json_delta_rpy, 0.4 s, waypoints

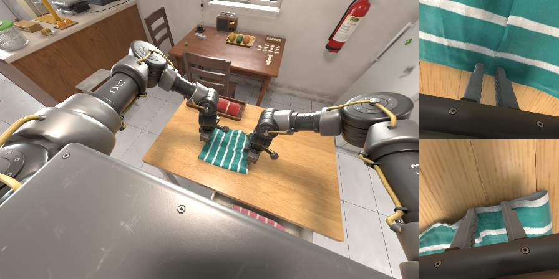R 474 -52 855, 0 0 -100, -100 0 0, 36. L 498 187 864, 8 4 -100, -100 0 -8, 18. Base. Camera 114 26 1522, 50 20 -84, 37 -93 0

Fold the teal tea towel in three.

{"right": {"position": {"x": 3.0, "y": 0.2, "z": 19.7}, "rotation": {"roll": -0.1, "pitch": 0.2, "yaw": -0.2}}, "left": {"position": {"x": 21.8, "y": -0.6, "z": 3.8}, "rotation": {"roll": 0.2, "pitch": -0.3, "yaw": 0.0}}, "base": {"forward": -0.2, "left": 0.0, "turn_left": 0.0}}
